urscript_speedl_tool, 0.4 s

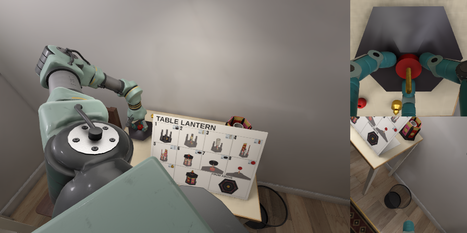R 442 297 -69, -21 52 83, 97 -2 26, 142, tips 0 -82 147, 71 41 147, -71 41 147. L -189 671 550, 0 100 0, -96 0 -27, 34, tips 0 24 147, 22 -13 146, -22 -13 147. Base. Head 52 47. Camera 715, 0 73 68, 100 0 0

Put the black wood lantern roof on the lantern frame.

speedl(in_tool([0.000, 0.000, 0.000, 0.00, 0.00, 0.00]), a=5) # right
rq_move(0) # right
set_thumb([0.000, 0.000, 0.000]) # right
set_index([0.000, 0.000, 0.000]) # right
set_middle([0.000, 0.000, 0.000]) # right
speedl(in_tool([0.000, 0.000, 0.000, 0.00, 0.00, -0.01]), a=5) # left
rq_move(217) # left
set_thumb([0.000, -0.010, -0.006]) # left
set_index([-0.016, 0.010, -0.008]) # left
set_middle([0.024, 0.015, -0.008]) # left
set_base([0.000, 0.000, 0.000])
set_head([0.00, 0.00])
